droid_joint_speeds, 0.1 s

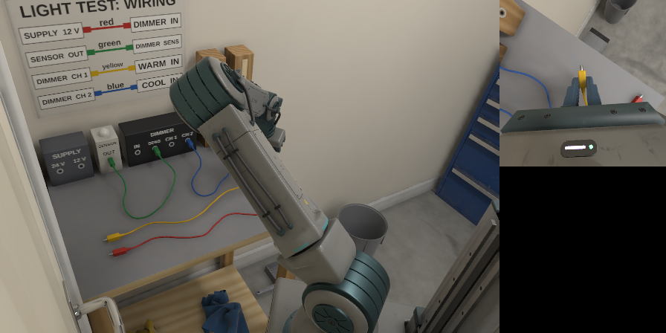R joints 21 49 -61 107 53 36 -4, 262 -518 928, -8 -36 -93, -98 20 0, 12. Torso joints 522. Base. Camera 183 407 1616, 10 -78 -62, -98 -19 8

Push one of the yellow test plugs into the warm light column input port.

[0.64, -0.08, 0.60, -0.49, -0.02, 0.00, -1.11, 1.00, 0.000, 0.000, 0.000, 0.00]
